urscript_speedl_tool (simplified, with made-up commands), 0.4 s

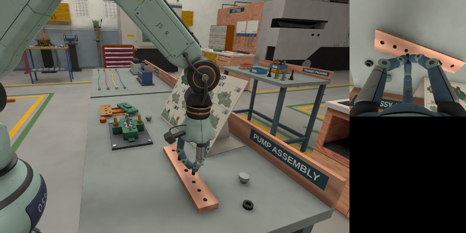R 62 336 465, 0 100 1, -17 -1 98, 4, tips 0 -8 147, 9 5 146, -9 6 146. Base. Camera 409, 1 38 92, 100 -2 0

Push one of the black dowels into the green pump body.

speedl(in_tool([0.080, 0.152, -0.116, 0.00, 0.01, -0.18]), a=5)
rq_move(255)
set_thumb([0.000, 0.000, 0.000])
set_index([0.000, 0.000, 0.000])
set_middle([0.000, 0.000, 0.000])
set_base([0.000, 0.000, 0.000])
